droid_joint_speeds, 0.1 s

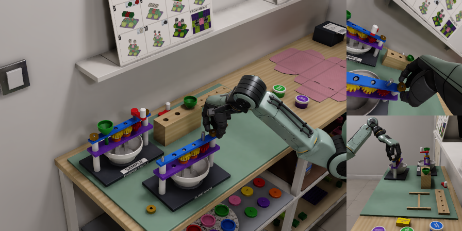R joints -25 8 123 -39 -107 47, 540 85 164, 6 -4 -100, 74 -67 7, 17, tips 11 38 147, 33 77 150, 7 72 148, -13 52 68. Torso joints 724. Base. Camera 115 1134 1000, 39 -72 -57, -87 -49 3

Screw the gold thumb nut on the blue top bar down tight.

[0.00, 0.00, 0.00, 0.00, 0.00, 0.00, 0.77, 0.021, -0.051, 0.000, -0.010, 0.043, -0.010, 0.000, 0.054, 0.001, 0.000, -0.011, 0.020, 0.000, 0.000, 0.000, 0.00]
